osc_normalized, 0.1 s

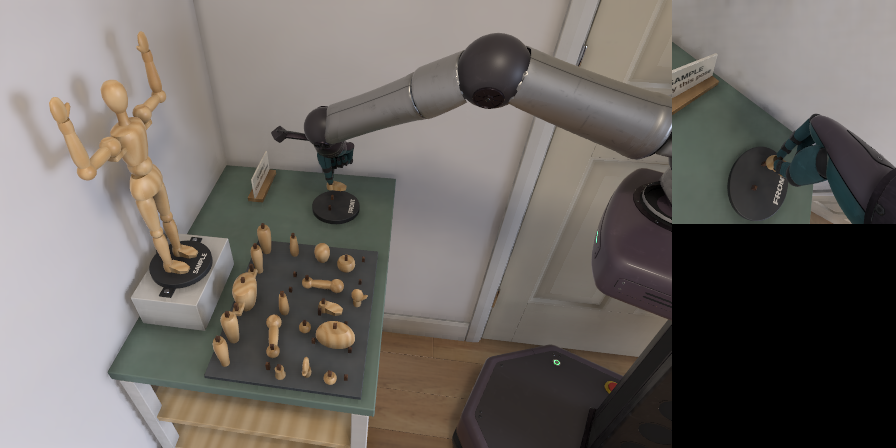R 725 22 87, -2 -3 -100, 41 -91 2, 0, tips 15 38 124, 16 56 126, 7 44 66, -10 41 59, -22 41 54. Camera 218 763 745, 41 -62 -67, -84 -55 -1

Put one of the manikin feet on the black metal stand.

[0.000, -0.002, -0.005, 0.000, 0.000, 0.000, 1.00, 0.000, 0.000, 0.000, 0.000, 0.000, 0.000, 0.000, 0.000, 0.000, 0.000, 0.000, 0.000, 0.000, 0.000, 0.000]
